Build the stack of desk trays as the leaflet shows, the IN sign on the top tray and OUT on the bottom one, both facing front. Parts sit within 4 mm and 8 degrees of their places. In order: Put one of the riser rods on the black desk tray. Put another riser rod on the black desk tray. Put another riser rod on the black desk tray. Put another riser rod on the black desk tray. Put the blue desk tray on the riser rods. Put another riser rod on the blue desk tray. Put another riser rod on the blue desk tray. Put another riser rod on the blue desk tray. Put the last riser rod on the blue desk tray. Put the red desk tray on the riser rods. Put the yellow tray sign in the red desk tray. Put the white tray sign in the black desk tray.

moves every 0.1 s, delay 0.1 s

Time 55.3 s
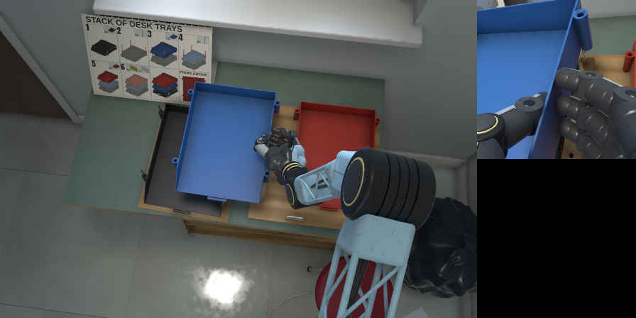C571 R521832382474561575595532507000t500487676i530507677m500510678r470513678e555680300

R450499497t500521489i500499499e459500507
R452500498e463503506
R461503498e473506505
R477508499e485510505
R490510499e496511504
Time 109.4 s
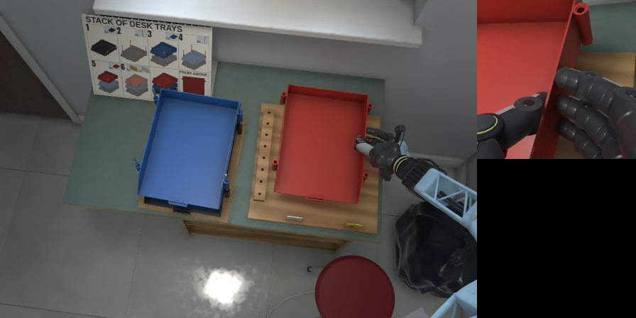C571 R596839385470568567594535507000t500486677i530507677m500509678r470511679e618702269

R470456499
R469457499500500502500e497469490
R468457498e499472488
R467460497e497474490
R465466498e480466504
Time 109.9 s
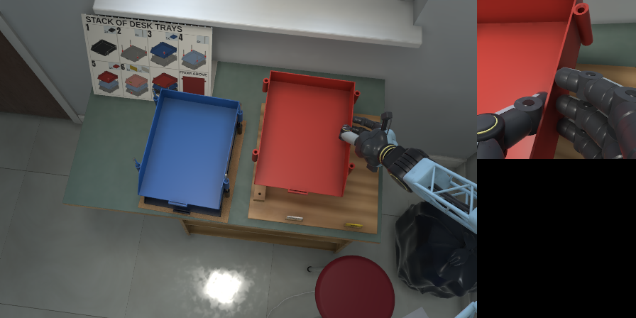C571 R581817384470568567594535507000t500486677i530507677m500509678r470511679e618686263

R461473498501500502500e465461515
R455479498e455462522
R451486497500501502500t500522488i500497499r500485494
R449492497
R448497497
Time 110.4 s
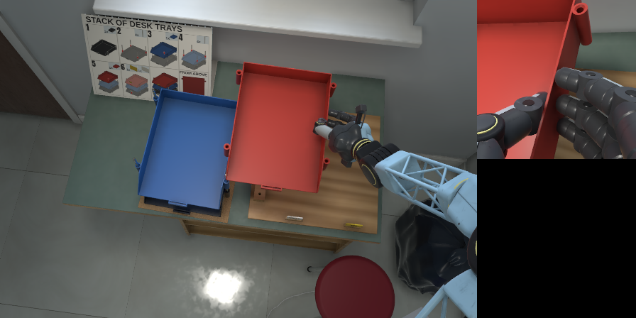C571 R559805384470567568593535507000t500486676i530507677m500509678r470511679e598666271

R447499497500501501500
R447499497e448486522
R447499498e449489519
R448499498e453492516
R448499497499501502500e455493513
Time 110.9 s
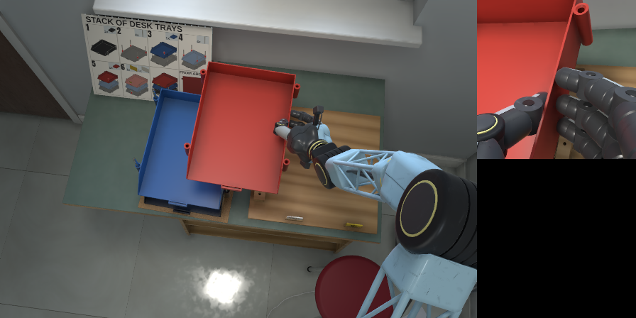C571 R533805383471567568594535506000t500486676i530507677m500509678r470511679e571657282

R447498497e455494511
R447498498500501501500e455496510
R447499497e456497508
R450499497500501501500e458498507
R453500497e462500505
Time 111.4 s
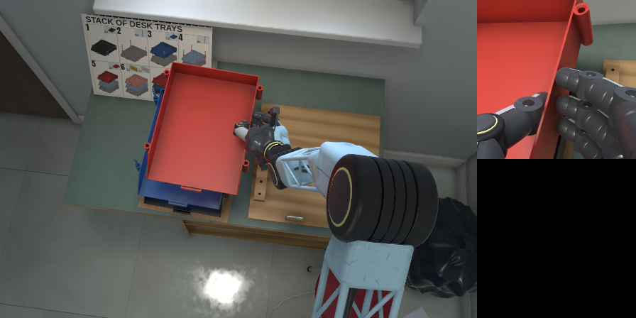C571 R506805382472568568594535505000t500486676i530507677m500509678r470511679e546654288

R467505498e474505506
R483510499e488510507
R496508499e499509506
R499503499i500498500m500492497e504505503
Re506502501
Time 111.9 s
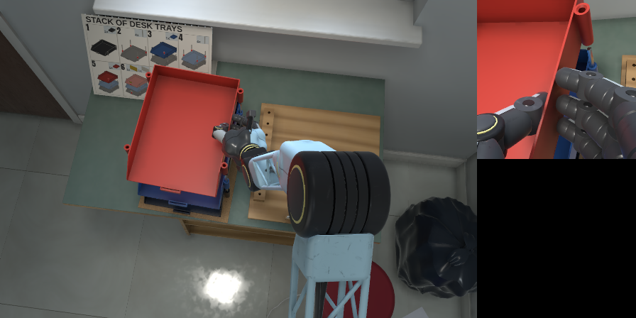C571 R494809381472568568594534504000t500486676i530507677m500509678r470511679e532656291

R500498499501500503500
hold
hold
hold
hold
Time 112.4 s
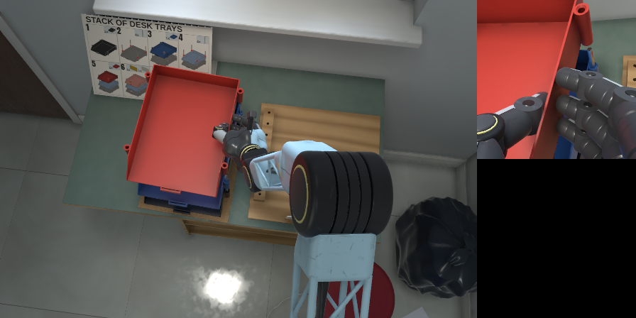C571 R494808381472567568593535504000t500486676i530508678m500509678r470511679e533656291

hold
hold
R500500500
R500502500500500501500
R501504499500500500500
R501504499500500499500t500523487r500484493
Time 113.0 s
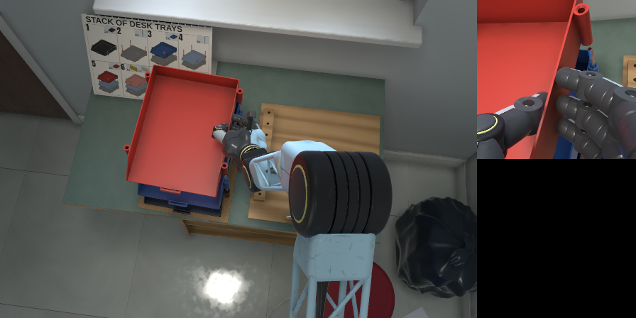C571 R494809381472567568594535504000t500486676i530508678m500509678r470511679e533657292

R501505499
R500505500
R500505499500500501500
R500504499
R500505499
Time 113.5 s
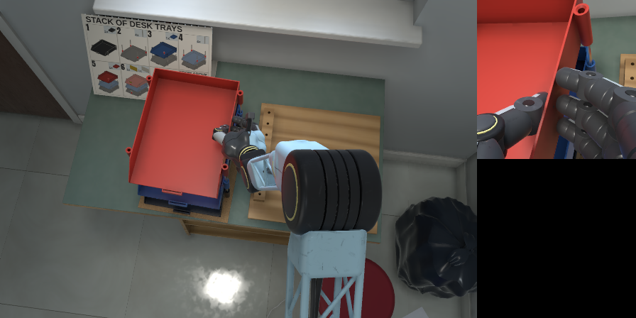C571 R494812381474568568594532504000t500486676i530508678m500509678r470511678e530658293

R501505500
R501505500
R500504500
R499504499
R500504499
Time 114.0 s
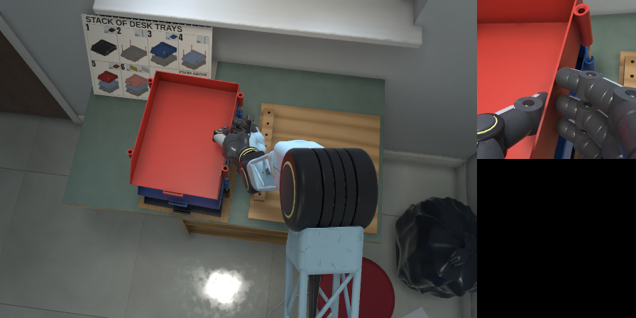C571 R494815381474569568595532504000t500486676i530508678m500509678r470511678e530661294

R500505499
R501505499
R500504499
hold
hold
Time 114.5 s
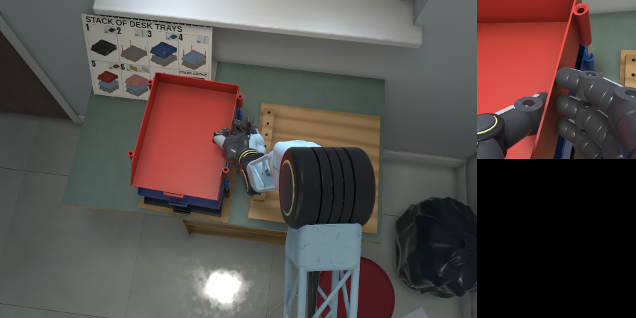C571 R494818381474568568595532504000t500486676i530508678m500509678r470511678e530663296

R500499500
hold
hold
hold
hold
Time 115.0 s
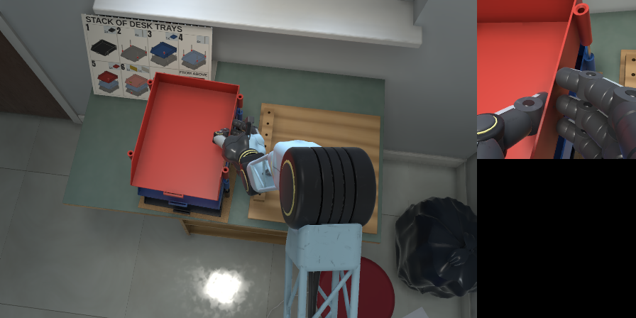C571 R494818381474568568595532504000t500486676i530508678m500509678r470511678e530663296

hold
R500500500500500500500t500515493i500499500m500496499r500491497
Rt500503499i500499500m500499500r500498500
Rt500499500i500501500m500501500r500501500
hold
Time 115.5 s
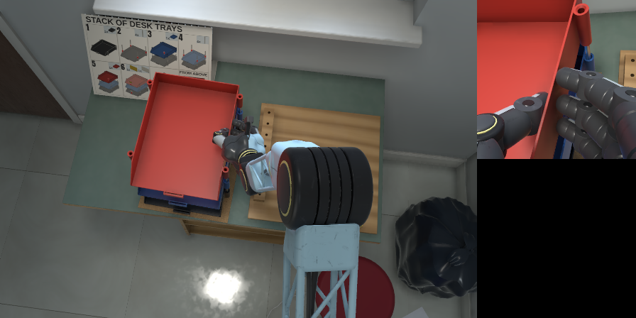C571 R494818381474569568595531504001t500485676i530508678m500509678r470511679e529663296

Rt500500499i500502500m500501500r500501500
Rt500500499i500502500m500502500r500501500
Rt500497499i500504500m500505500r500505500
Rt500493499i500509500m500509500r500509499
Rt500490499i500512500m500511500r500512499
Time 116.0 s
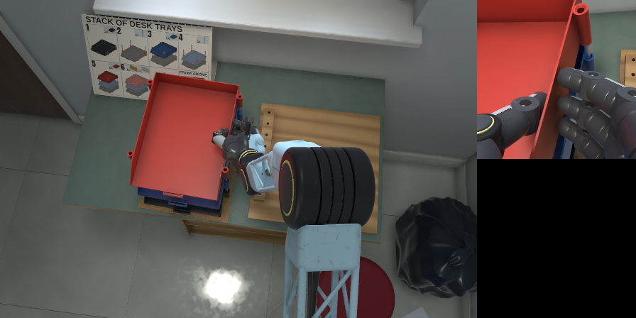C571 R494818381474568568595532504005t500483676i530510678m500512678r470513679e530663296

Rt500492500i500511500m500509500r500508500
Rt500496500
hold
R500498499500501499500
R500493499501502497500
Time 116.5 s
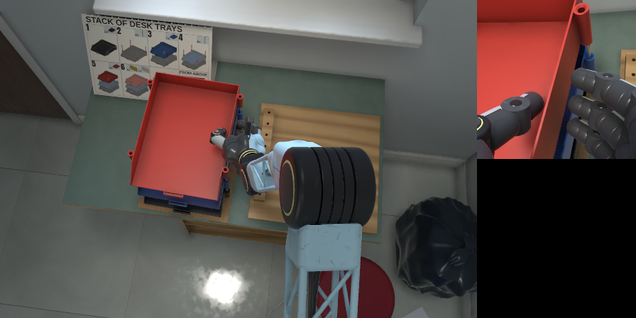C571 R494818381474568568595532504025t500474676i530523678m500523678r470524678e530663296

R499486500501504495500
R498477500502506491500e465479486
R498470500503508488500e458474481
R498467499503510487500e453474477
R498466500503510486500e450477475
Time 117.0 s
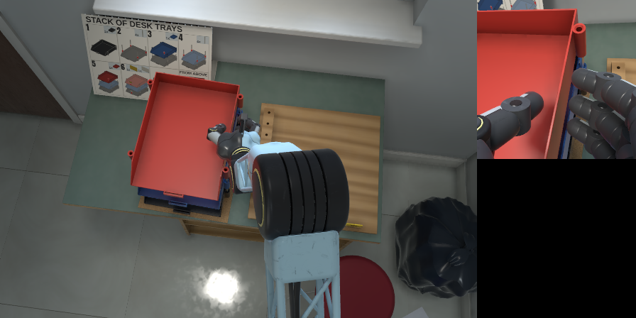C571 R494809381487569571598522498026t500474676i530524678m500524678r470524678e517655290

R498467500503510486500e450480474
R498470500503509488500e453485476
R498478499503507491500e461491481
R499486500502505494500e471496487
R501494500501503496500e483499494
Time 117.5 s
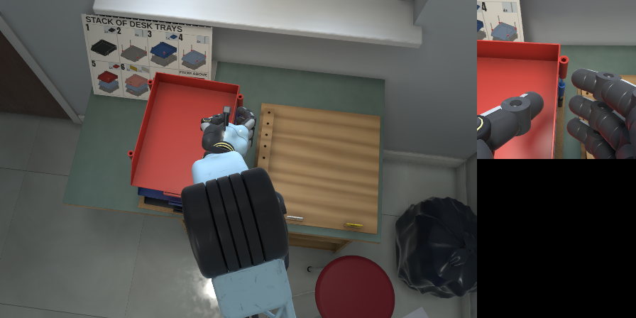C571 R494794381510565575599503484026t500474676i530524678m500524678r470524678e497646279

hold
hold
hold
R500500500t500499501i500502501m500501501r500502501
Rt500487505i500520505m500513504r500517503
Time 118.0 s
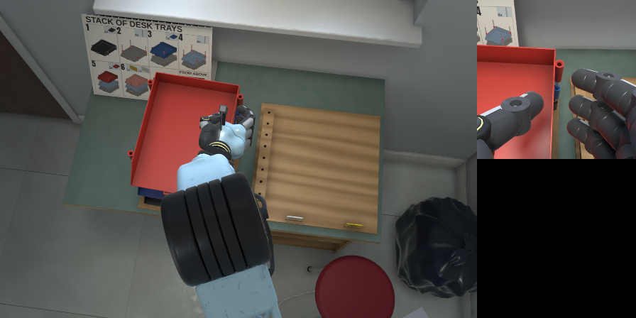C571 R494793381514564575598500482026t500474676i530524678m500524678r470524678e493645278

Rt500464507i500550504m500536506r500545504
Rt500448503i500579490m500549502r500575493
Rt500449497i500578476m500548497r500581477
Rt500463493m500535494r500556475
hold
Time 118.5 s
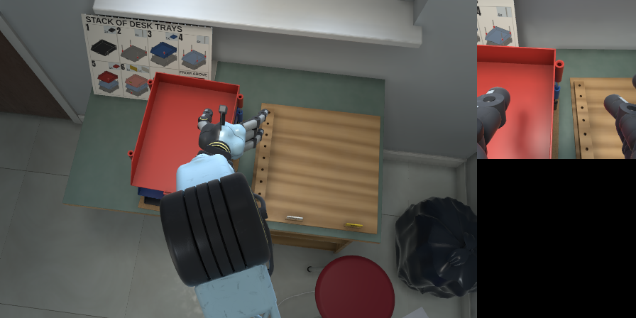C571 R494793381514564575598500482119t500428682i530600674m500571683r470597676e492645278

Rt500489496i500508493r500510492
Ri500504496
R502501499t500500499m500499500
R508503495t500505500m500495500
R517506490t500509500m500491500
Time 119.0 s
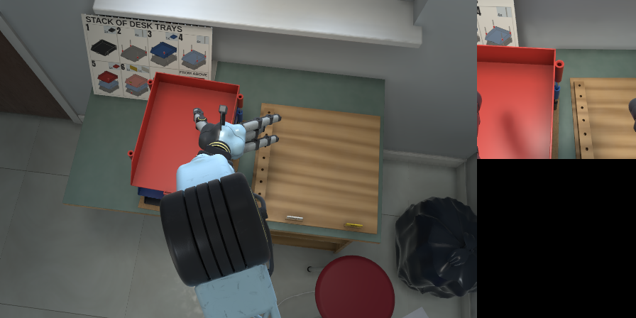C571 R494793381514564575598500482152t500408676i530621660m500590678r470624657e493645278

R530510483t500510499m500490499
R539514478499499499500t500510499m500490499
R545518474t500509499m500490499
R546519473t500507500m500490500
R547522473500499500500t500506500m500490500e534509513
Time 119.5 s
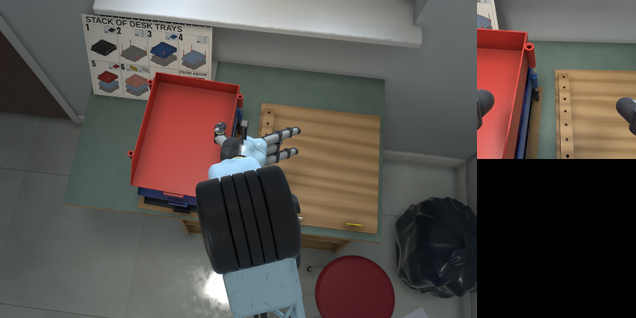C571 R509798372515564575598498482128t500422676i530621661m500574678r470624657e504645281

R546525474t500507500m500489500
R543529474499499499500t500507500m500489500
R542531476499499499500t500508500m500489500
R541534477t500508500m500489500
R540536476500499500500t500509500m500488500e531531521
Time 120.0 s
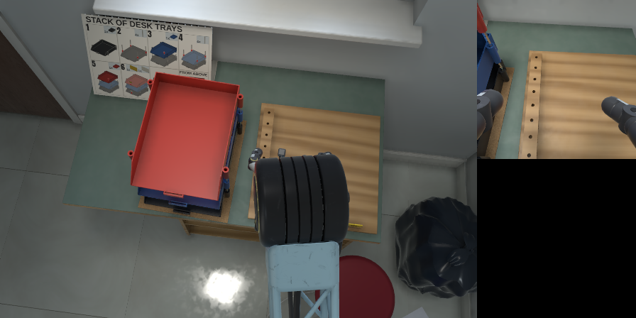C571 R532812359514565575599497484102t500432676i530621661m500558678r470624657e521653289

R539536477500499499500t500509500m500488500
R539536477t500509500m500495500
R540536477t500509500m500495500
R540536477499499500500t500509500
R540536477499499499500t500509500m500497500e533537512
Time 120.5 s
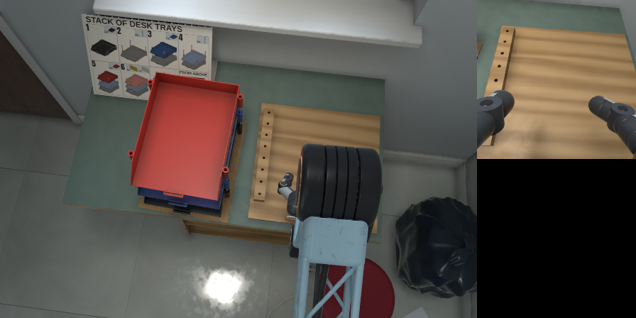C571 R552830347514565575599496485077t500444676i530620661m500545678r470624657e537670299

R540536477t500510500e530539511
R539536477500499499500t500503499i500504497m500493499r500499500e531540509
R539535477i500504496m500499500r500500499e533540506
R539535477t500502500e533540504
R539535477t500503500r500503497
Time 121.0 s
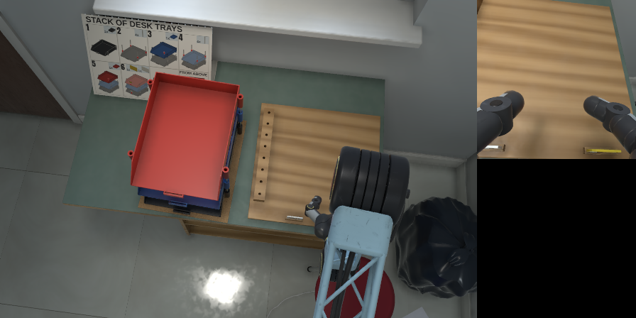C571 R572849336514565574599494487062t500453676i530623659m500539678r470621660e554690304

R537533478499499499500r500503497
R533529481r500503497
R523521486r500503497
R513513491r500506494e509516499
R506506496
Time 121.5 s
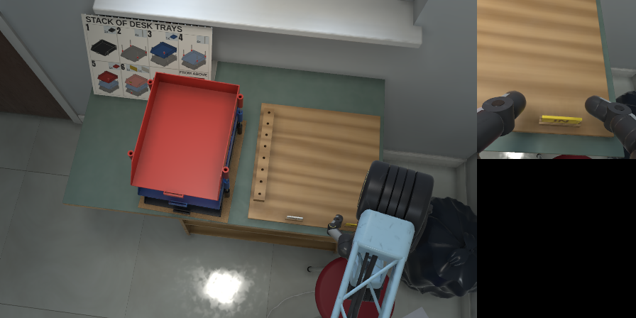C571 R589864326513566574599494488062t500455676i530624657m500541678r470618663e569707303

hold
R500500500
hold
R500501500t500502500m500499500
R500507498t500503500i500499502m500495500r500505496
R500513498501500499500t500500501i500501500m500499500r500506495
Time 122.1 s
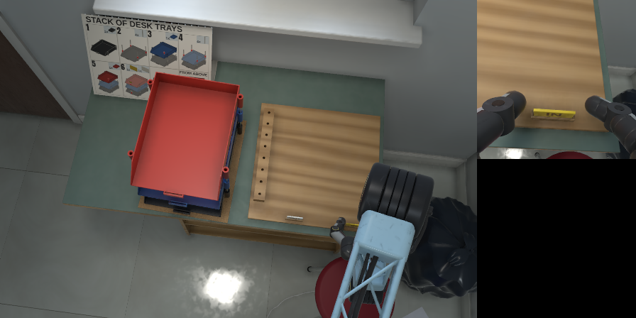C571 R591866325514566574599493488062t500456676i530624657m500541678r470619662e570709303

R500516498t500501500m500501500
R500514499m500502500
R500508499
hold
hold
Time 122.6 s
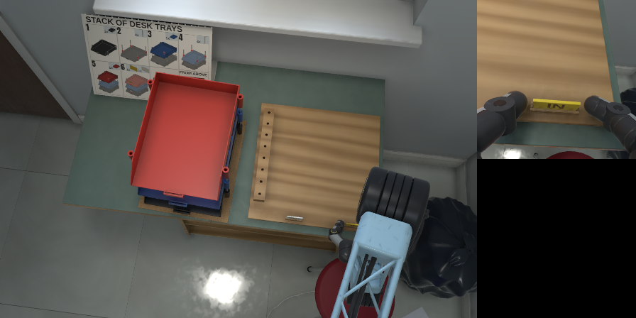C571 R591872324514565575599493488059t500457676i530623658m500540678r470624657e571717303

Rt500502500m500498500
Rt500506500m500495500
Rt500505500
Rt500505500m500495500
Rt500505500m500495500
Rt500505500m500495500
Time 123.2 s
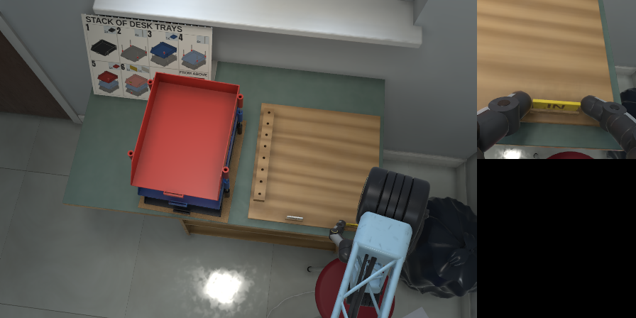C571 R591872324514565575599493487050t500462676i530623658m500536678r470625657e571716303

Rt500503499i500501499m500495499
Rt500508498i500498502m500486496r500496503
Rt500513496i500494505m500478493r500492506
Rt500514496i500491507r500492506
Rt500515496i500491507m500478494r500492506
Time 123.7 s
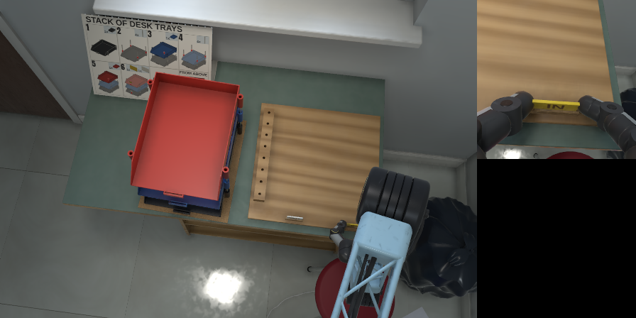C571 R591872324514565575599493487044t500464676i530620661m500532677r470620661e571716303

Ri500494504r500492506
R500498500i500497502r500492505
R500491500r500492505
R499483500r500492505e496483500
R493478499m500479494r500492505e491479501
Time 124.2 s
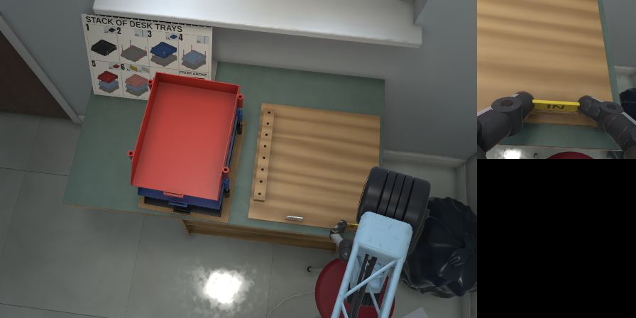C571 R591871324514565575599493487044t500465675i530606672m500532678r470608669e571715303

R482478498501501500500t500514497i500502498r500492505
R467480497502501499500r500493504
R456482495503500499500e472491508
R448482494503500499500
R446482494503500499500
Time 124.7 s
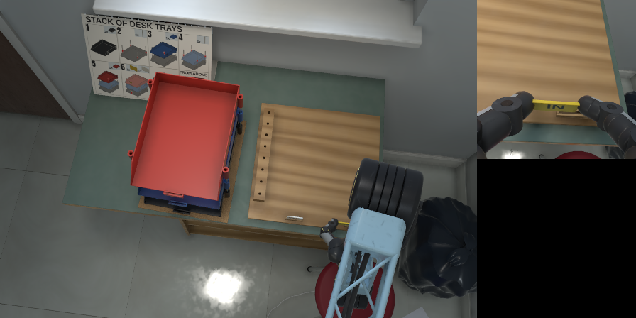C571 R579860323515563576599492487044t500465676i530602674m500532678r470598676e563706305

R446482494504501499500
R446481494504501498500t500513497m500480495e464496507
R445481494504500498500e462498506
R444481494504500499500e461497505
R446482494504500499500m500481495e462497504
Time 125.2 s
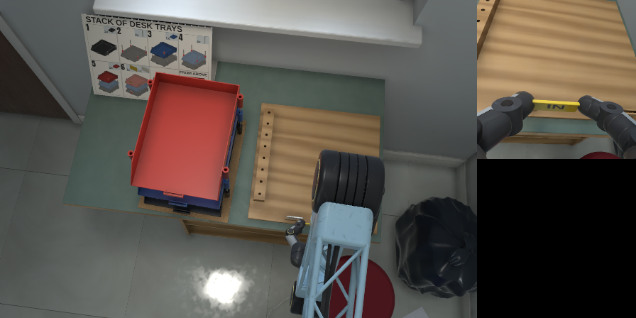C571 R552850320518559579598490485044t500465676i530602674m500533678r470597676e545703309

R446481494504500499500t500512497e462496503
R445482494504500499500e463497502
R445482494504501499500e462496501
R446482494504501499500e461497499
R446481494504500499500
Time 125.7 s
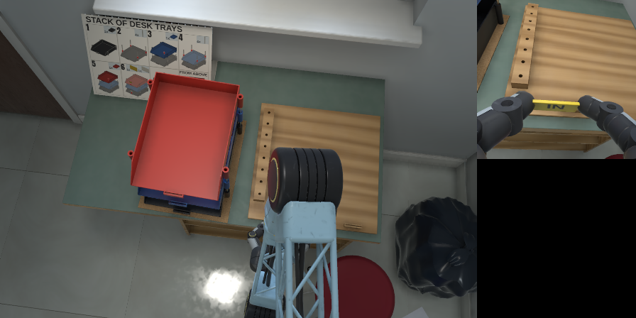C571 R524841317519554582598489484044t500465676i530602674m500533678r470597676e526701310

R446481494504500499500
R446481496504500498500
R446482498503500498500
R446482499503500499500
R447481502504501499500
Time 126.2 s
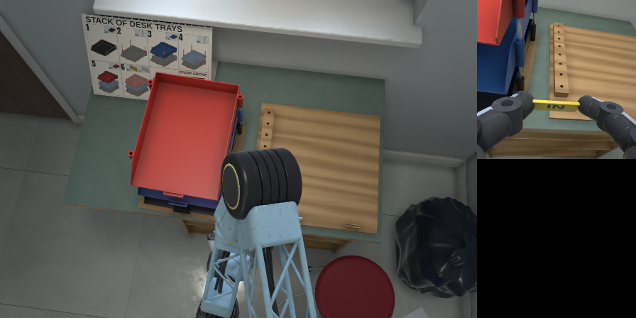C571 R497831314521548585598488483044t500465676i530602674m500533678r470597676e507697307

R447481505504501499500
R446481508504500499500
R447481509504500499500
R447481509504500499500
R450482511503500499500
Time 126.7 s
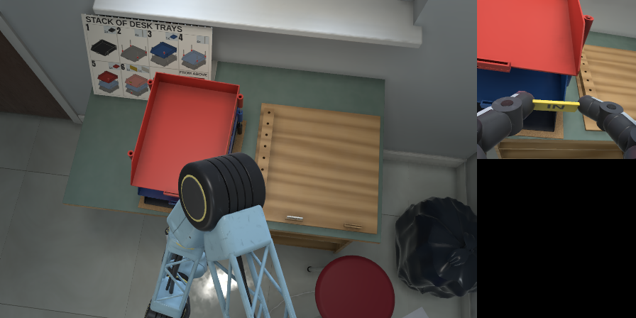C571 R469821317523542588597487480044t500465676i530602674m500533678r470597676e491693303

R458486516503500499500
R471491522
R487497528
R498501530
R504503526
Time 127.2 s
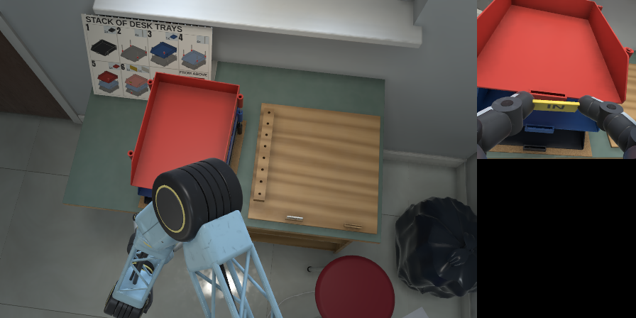C571 R451815326525538589597486479044t500465676i530602674m500533678r470597676e483690299

R504503519
R504502513
R503502509
R502501505
hold
